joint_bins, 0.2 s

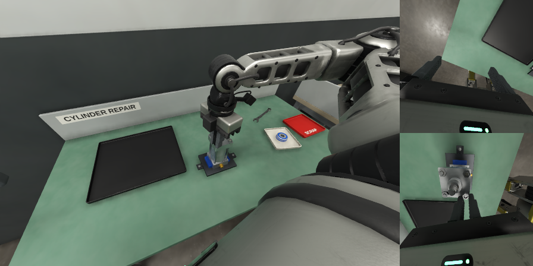R joints 109 68 -108 134 -84 85 -28, 312 -238 161, 0 0 -100, -100 -5 0, 12. L joints -31 133 36 112 123 -74 42, 395 257 253, 0 0 -100, 0 -100 0, 110. Torso joints 451. Base. Head -33 45. Camera 108 -44 477, 59 -39 -71, -54 -84 0

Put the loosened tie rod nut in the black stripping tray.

129 128 127 131 127 128 43 0 128 128 128 128 128 128 128 255 128 128 128 128 128 128
